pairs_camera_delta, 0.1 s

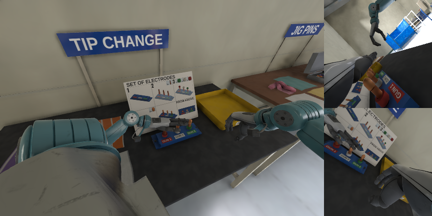R 294 105 484, 0 78 63, -13 -63 77, 35, tips 15 22 124, 21 71 125, 4 72 125. L 49 130 609, 52 62 59, -84 47 25, 30, tips 56 -103 75, 27 -143 97, 4 -153 102. Base. Head 53 39. Camera 543, 0 -78 -63

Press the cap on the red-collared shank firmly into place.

R: grip=+1 thumb thumb_x=+0 thumb_y=+0 thumb_z=+0 index index_x=+0 index_y=+0 index_z=+0 middle middle_x=+0 middle_y=+0 middle_z=+0 | L: position x=+0 y=+5 z=+4 rotation rx=+0.0 ry=-0.1 rz=+0.1 grip=-1 thumb thumb_x=+1 thumb_y=+0 thumb_z=+0 index index_x=+0 index_y=+0 index_z=+0 middle middle_x=+0 middle_y=+0 middle_z=+0 | base forward=+0 left=+0 turn_left=+0.0 | head pan=-0.1 tilt=+0.0
